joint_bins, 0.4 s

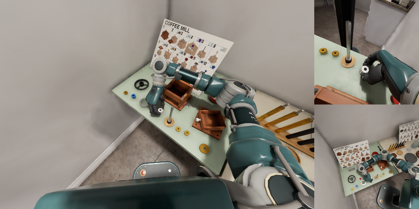R joints 68 29 -76 90 111 -100 -67, 402 -41 25, -23 -25 -94, -72 69 0, 24, tips 15 26 124, 24 64 125, 7 66 125, -10 40 59, -21 40 54. Torso joints 568. Base. Camera 123 -7 516, 54 -4 -84, -7 -100 0

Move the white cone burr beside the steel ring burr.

165 91 96 66 146 106 73 25 129 129 127 128 127 128 128 128 128 128 129 126 128 129 126 129 128 128 128
